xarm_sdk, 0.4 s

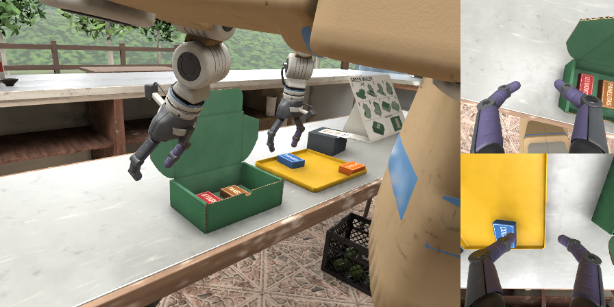R 480 -422 898, 13 -6 -99, 33 94 -1, 72, tips 0 -45 146, 0 44 146. L 511 52 954, 53 -3 -85, -1 -100 3, 58, tips 0 37 146, 0 -37 147. Base. Camera 62 430 1183, 55 -77 -32, -80 -60 4
right.set_servo_cartesian([479.5, -421.9, 898.3, -179.2, 8.2, 160.8])
right.set_gripper_position(483)
right.move_thumb(0.0, -44.7, 145.9)
right.move_index(0.0, 43.6, 146.2)
left.set_servo_cartesian([511.1, 51.7, 954.4, 177.8, -31.7, 0.6])
left.set_gripper_position(389)
left.move_thumb(0.0, 37.4, 145.9)
left.move_index(0.0, -36.8, 146.5)
base.move(0.0, 0.0, 0.0)

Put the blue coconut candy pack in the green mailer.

right.set_servo_cartesian([487.3, -511.2, 890.8, -179.9, 11.7, 156.2])
right.set_gripper_position(489)
right.move_thumb(0.0, -45.3, 145.8)
right.move_index(0.0, 44.0, 146.2)
left.set_servo_cartesian([511.2, 51.7, 954.7, 177.7, -31.8, 0.7])
left.move_index(0.0, -37.4, 146.1)
base.move(0.1, -0.1, 0.0)
